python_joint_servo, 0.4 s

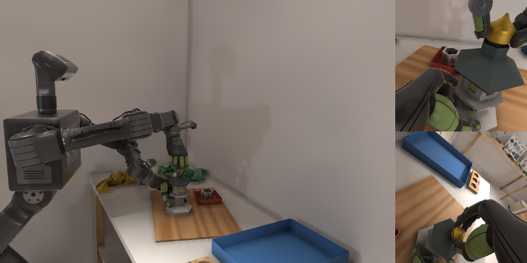R joints 101 -11 -99 60 -96 114 -40, 502 40 185, -2 3 -100, 26 -96 -3, 18, tips 14 30 124, 24 63 125, 6 63 125, -10 42 57, -22 41 51. L joints 58 38 -88 118 5 -76 141, 493 58 39, 40 -55 -74, -81 -58 -1, 46, tips 23 -5 124, 18 -89 126, 6 -44 73, -10 -41 65, -22 -39 58. Torso joints 384. Base. Camera 394 -1138 569, 15 97 -18, 99 -14 3
right.servo_j([1.768, -0.197, -1.733, 1.039, -1.672, 1.993, -0.699])
right.gripper.move(0.018)
right.move_thumb(0.014, 0.030, 0.124)
right.move_index(0.024, 0.063, 0.125)
right.move_middle(0.006, 0.063, 0.125)
right.move_ring(-0.010, 0.042, 0.057)
right.move_little(-0.022, 0.041, 0.051)
left.servo_j([1.005, 0.657, -1.541, 2.065, 0.084, -1.323, 2.455])
left.gripper.move(0.046)
left.move_thumb(0.023, -0.005, 0.124)
left.move_index(0.018, -0.089, 0.126)
left.move_middle(0.006, -0.044, 0.073)
left.move_ring(-0.010, -0.041, 0.065)
left.move_little(-0.022, -0.039, 0.058)
torso.move(0.384)
base.move(0.000, 0.000, 0.000)

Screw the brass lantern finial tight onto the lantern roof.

right.servo_j([1.800, -0.277, -1.839, 0.859, -1.503, 2.006, -0.606])
right.gripper.move(0.025)
right.move_thumb(0.014, 0.026, 0.124)
right.move_index(0.025, 0.068, 0.125)
right.move_middle(0.006, 0.068, 0.125)
right.move_ring(-0.010, 0.041, 0.058)
right.move_little(-0.021, 0.041, 0.052)
left.servo_j([0.998, 0.651, -1.551, 2.051, 0.087, -1.323, 2.452])
left.gripper.move(0.043)
left.move_thumb(0.015, -0.007, 0.124)
left.move_index(0.015, -0.087, 0.126)
left.move_middle(0.006, -0.044, 0.072)
left.move_little(-0.021, -0.039, 0.058)
